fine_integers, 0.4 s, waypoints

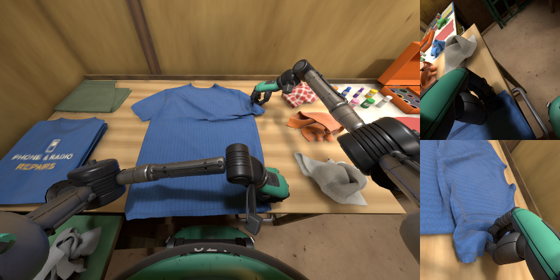R 673 -226 840, 2 5 -100, 55 84 5, 0, tips 17 45 121, 19 61 126, 4 53 123, -13 52 122, -28 54 110. L 249 -166 836, 0 -3 -100, 1 100 -3, 0, tips 17 -45 121, 22 -59 126, 3 -58 126, -12 -52 122, -28 -53 109. Base. Head 0 46. Camera 137 0 1279, 60 0 -80, 0 -100 0
67274,-22618,84004,8952,29995,823,0,1667,4489,12124,1904,6117,12589,400,5264,12281,-1262,5211,12186,-2802,5437,10965,24863,-16616,83595,-179,-31411,450,0,1718,-4460,12130,2189,-5908,12578,344,-5752,12568,-1232,-5178,12225,-2782,-5339,10927,0,0,0,-3,7980

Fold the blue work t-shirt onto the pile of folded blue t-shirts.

67275,-19618,87004,9219,29821,773,0,1956,7021,10840,2016,3955,11755,472,4773,12103,-1262,5112,12187,-2799,5431,10966,24863,-15116,85095,-55,-31446,548,0,1978,-6935,10811,1981,-3908,11743,443,-4573,12088,-1219,-5078,12189,-2782,-5239,10927,-4,-8,-1,-3,7961
